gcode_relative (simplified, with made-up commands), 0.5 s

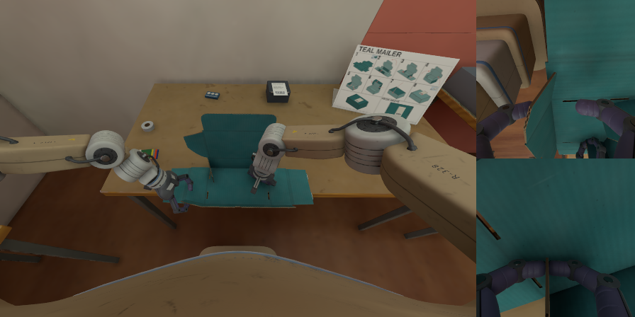R 423 -84 -1, 24 -1 -97, 44 89 10, 0, tips 0 -18 125, 0 -2 127. L 325 174 43, -1 -43 -90, 100 -2 0, 44, tips 0 31 130, 0 -30 131. Base. Head 0 55. Camera 87 2 632, 57 0 -82, 0 -100 0

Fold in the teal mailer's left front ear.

T2 G91 G1 X48.5 Y-22.3 Z-0.4 A2.3 B0.4 C0.1 S43.6
